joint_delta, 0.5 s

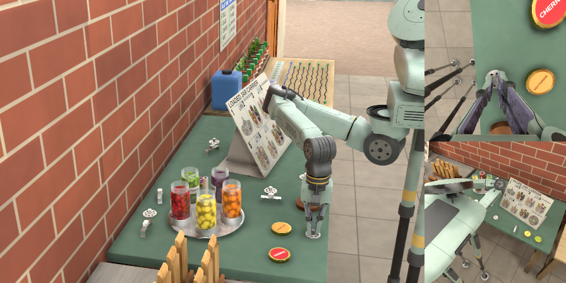R joints 17 104 -81 136 -73 86 29, 420 260 29, -1 0 -100, 100 0 -1, 9. Torso joints 617. Base. Camera 416 1539 848, 21 -89 -40, -97 -23 -1

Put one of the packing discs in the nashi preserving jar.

R512524560423559552430491 B500500500
